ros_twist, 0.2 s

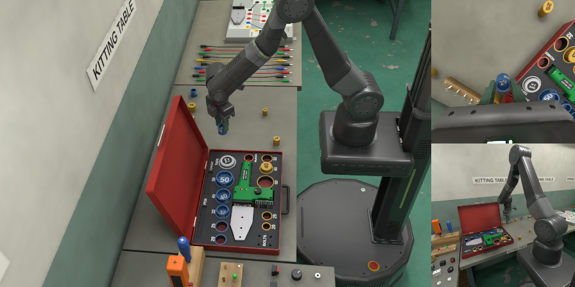R 528 11 109, 0 -1 -100, -68 74 -1, 33. Base. Camera 313 1118 1191, 15 -68 -72, -99 -12 -9

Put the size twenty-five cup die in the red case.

twist: {linear: {x: -0.047, y: 0.229, z: 0.000}, angular: {x: 0.03, y: 0.00, z: 0.08}}
gripper: {position: 0.023}
cmd_vel: {linear: {x: 0.000, y: 0.000}, angular: {z: 0.00}}
